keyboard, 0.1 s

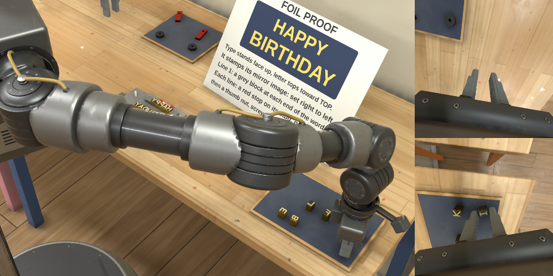R 291 1023 709, 0 100 0, -35 0 -94, 23. L -262 936 1431, 0 100 0, -63 0 -77, 23. Base. Camera 1055, 0 71 70, 100 -1 0

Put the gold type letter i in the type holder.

-
